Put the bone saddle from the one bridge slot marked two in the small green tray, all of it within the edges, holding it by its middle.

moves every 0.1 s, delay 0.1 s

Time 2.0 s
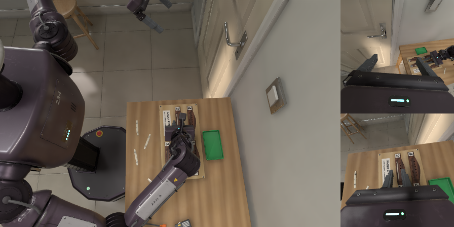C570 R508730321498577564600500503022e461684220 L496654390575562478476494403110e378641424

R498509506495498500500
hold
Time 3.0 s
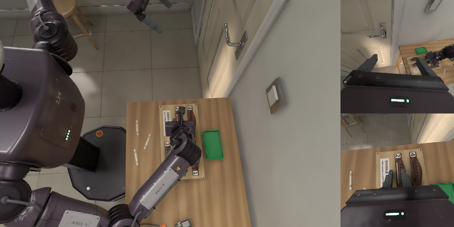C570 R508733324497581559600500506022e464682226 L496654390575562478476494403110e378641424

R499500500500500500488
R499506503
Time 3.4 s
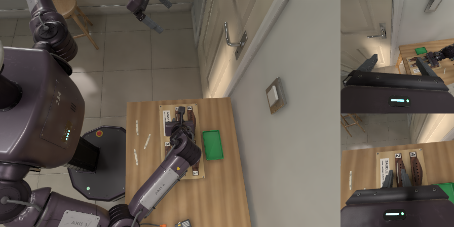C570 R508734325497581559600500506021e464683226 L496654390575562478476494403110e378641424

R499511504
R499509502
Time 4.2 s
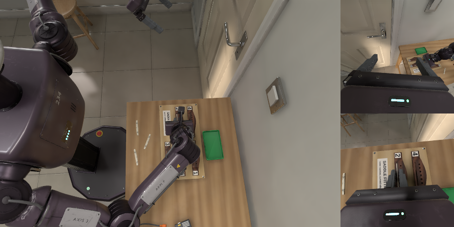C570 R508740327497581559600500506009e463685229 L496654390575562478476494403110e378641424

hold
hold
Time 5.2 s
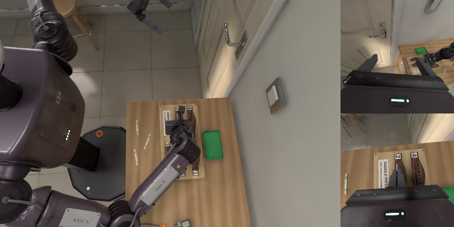C570 R508737327497580560600500506002e463684228 L496654390575562478476494403110e378641424

R499488500
R499494500
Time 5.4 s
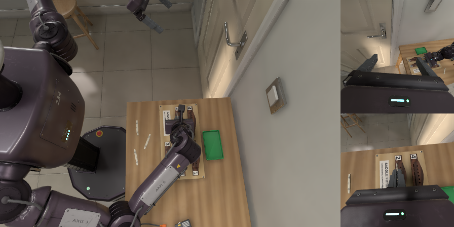C570 R508734327497580560600500506002e464683228 L496654390575562478476494403110e378641424

R499498499
hold
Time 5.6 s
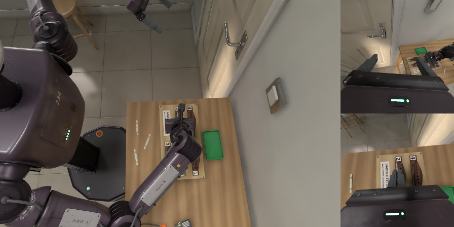C570 R508732327497580560600500506002e464683228 L496654390575562478476494403110e378641424

hold
R508496493500502500500
R519494486500505500500
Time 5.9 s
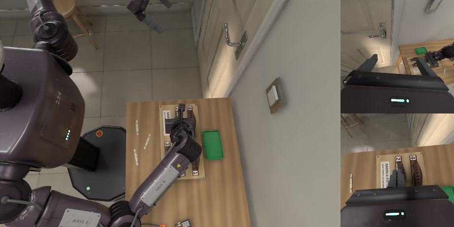C570 R508732327496580560600500506002e464683228 L496654390575562478476494403110e378641424

R530493479500507500500
R537494475500509500500
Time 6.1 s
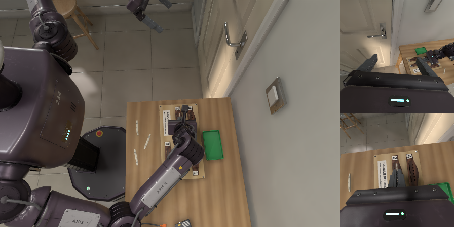C570 R512731324499580560600500502002e465681227 L496654390575562478476494403110e378641424

R541496473500509500500
R541499473499509500500
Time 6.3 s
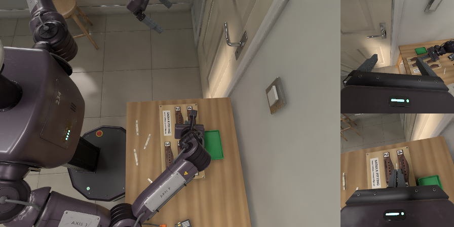C570 R520730319502580560600500496002e466679226 L496654390575562478476494403110e378641424

R540502474499509500500
R538506474500509499500
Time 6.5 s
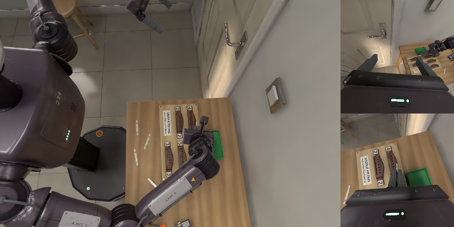C570 R530730313506581559599501489002e468676227 L496654390575562478476494403110e378641424

R534511477500509499500
R527515480500508500500
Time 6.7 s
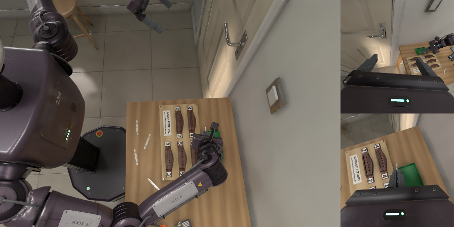C570 R539731307510581558598500482002e469673228 L496654390575562478476494403110e378641424

R517516487
R509517493500502499500
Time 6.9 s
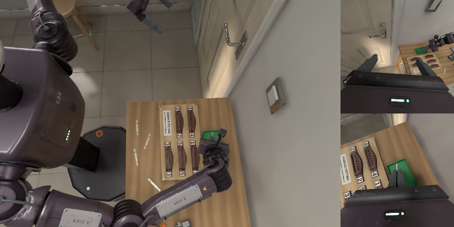C570 R545735303513581558597501476002e470672230 L496654390575562478476494403110e378641424

R503514497
R499511498
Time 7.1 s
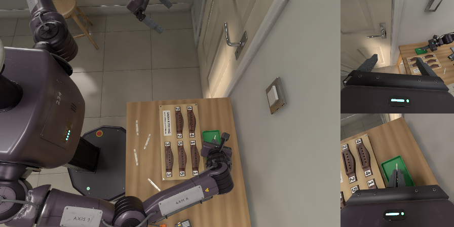C570 R548739302514581557597500475002e471672232 L496654390575562478476494403110e377641423

R498508499
R498505499
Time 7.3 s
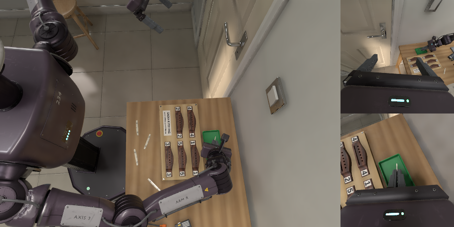C570 R548741301515581557597500475002e470673233 L496654390575562478476494403110e377641423

hold
hold
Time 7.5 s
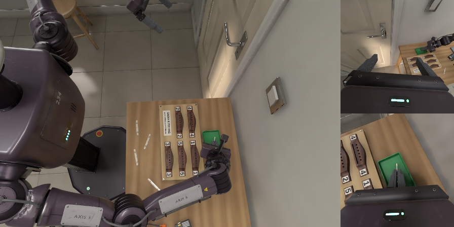C570 R548743301515581557597500475002e470673233 L496654390575562478476494403110e377641423

R499500499500500500520
hold
hold
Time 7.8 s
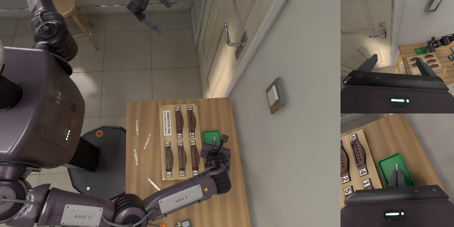C570 R548743301515581557597500475002e470673233 L496654390575562478476494403110e378641424

hold
hold
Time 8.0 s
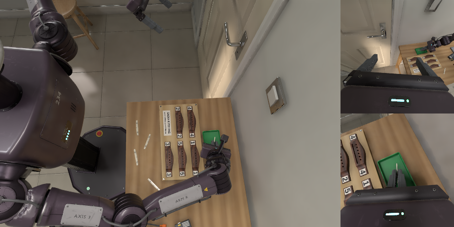C570 R548743301515581557597500475012e470673234 L496654390575562478476494403110e378641424

R498498500
R498497500500500500508
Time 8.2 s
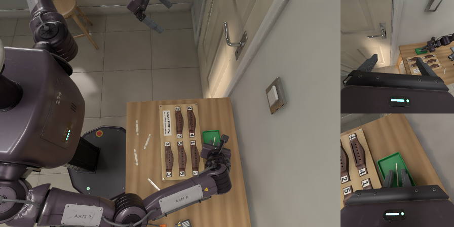C570 R548743301515581557597500475022e470673234 L496654390575562478476494403110e378641424

R498490498
R496480497500500500512
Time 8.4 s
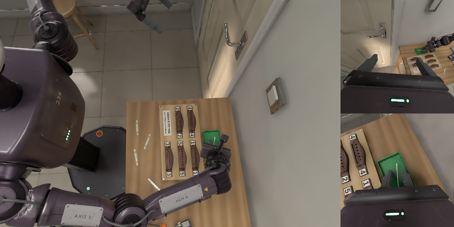C570 R548743301515581557597500475030e470673234 L496654390575562478476494403110e378641424

R492468492
R487459486500500500508e495497476
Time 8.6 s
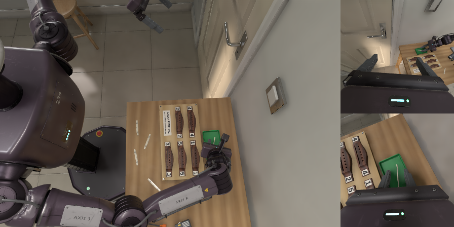C570 R548739301515581557597500475042e470672231 L496654390575562478476494403110e377641423

R483457482
R481460480
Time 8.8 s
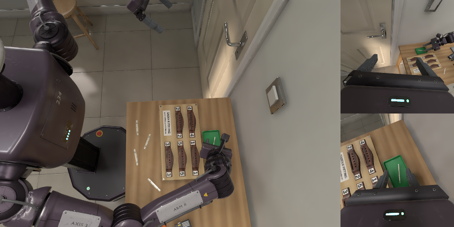C570 R546730298515581557597500474050e469672225 L496654390575562478476494403110e377641423

R484469483
R488480488e497490483
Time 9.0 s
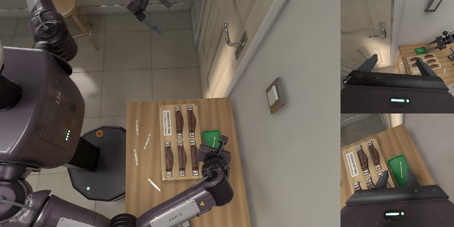C570 R542721294515581557597500474050e467671219 L496654390575562478476494403110e377641423

R493490494e499491490
hold
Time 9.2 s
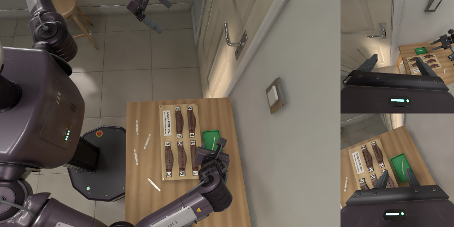C570 R539716291515581557597500474050e466669214 L496654390575562478476494403110e377641423

R498499499
hold
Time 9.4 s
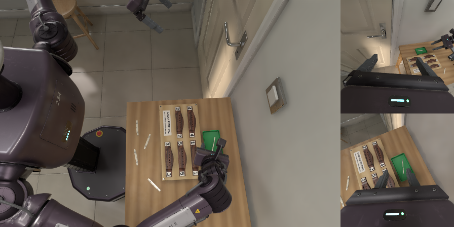C570 R539716291515581557597500475050e466668213 L496654390575562478476494403110e378641424

hold
hold
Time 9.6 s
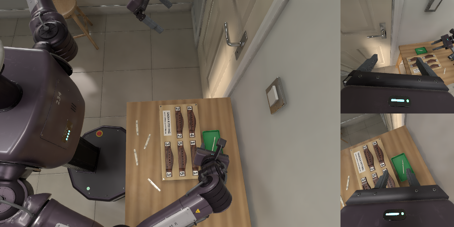C570 R539716291515581557597500475050e466668213 L496654390575562478476494403110e378641424

hold
hold
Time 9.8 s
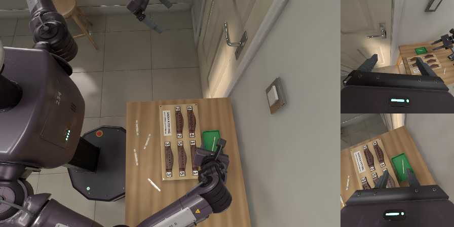C570 R539716291515581557597500475050e466668213 L496654390575562478476494403110e377641423

hold
hold
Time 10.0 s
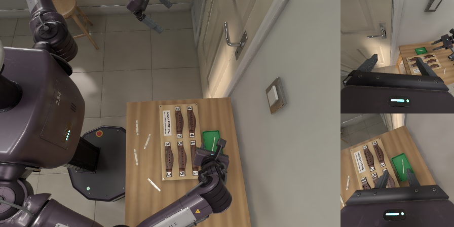C570 R539716291515581557597500475050e466668213 L496654390575562478476494403110e377641423

done
